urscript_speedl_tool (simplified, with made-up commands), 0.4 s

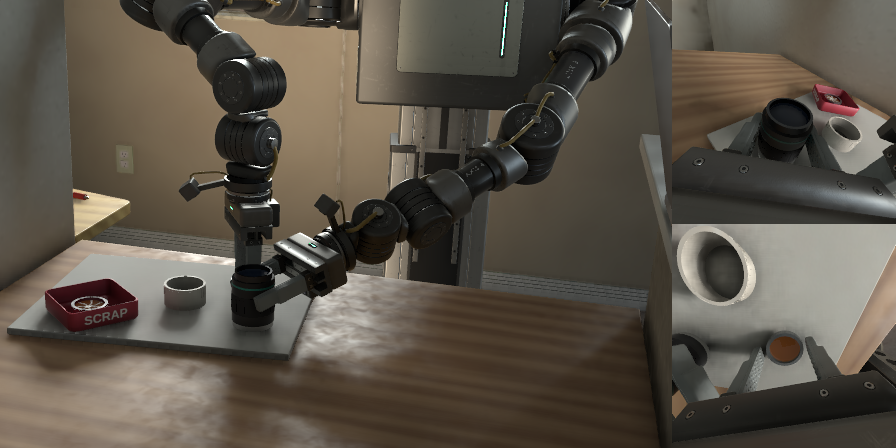R -112 522 1347, 0 100 0, -32 1 95, 58. L -95 495 1212, -80 27 -53, -55 0 83, 57. Camera 1351, 1 31 95, 100 -4 0

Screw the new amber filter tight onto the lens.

right: speedl(in_tool([0.000, 0.002, 0.004, 0.00, 0.00, 0.00]), a=5)
right: rq_move(157)
left: speedl(in_tool([0.000, 0.000, 0.000, 0.00, 0.00, 0.00]), a=5)
left: rq_move(144)
